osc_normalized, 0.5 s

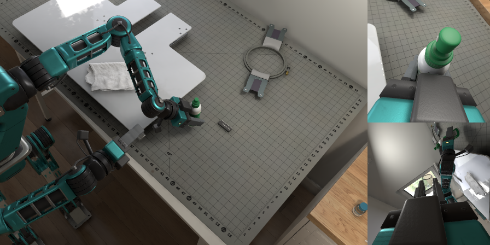R 423 306 283, -15 98 -15, -36 -19 -91, 22. L 419 589 70, 35 71 -61, 90 -44 0, 46. Camera 869 -33 1214, -34 42 -84, 70 71 7

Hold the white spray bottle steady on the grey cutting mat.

[0.100, -0.047, 0.043, 0.039, 0.528, -0.116, 1.00, 0.168, -0.654, 0.128, 0.009, -0.009, -0.462, 0.22]
